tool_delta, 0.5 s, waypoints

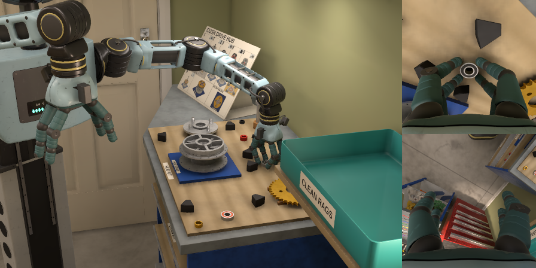R -227 414 876, 0 100 0, 72 0 70, 112, tips 19 -66 131, 19 66 131, -19 66 131, -19 -66 131. L 208 760 1477, 0 100 0, 69 0 -73, 23, tips 19 19 131, 19 -20 132, -19 -19 131, -19 20 131. Base. Camera 785, 0 41 91, 100 0 0

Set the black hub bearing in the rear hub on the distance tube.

R500500500 L500500502500500500478t500496499i500510500m500504499r500495499 B500500500
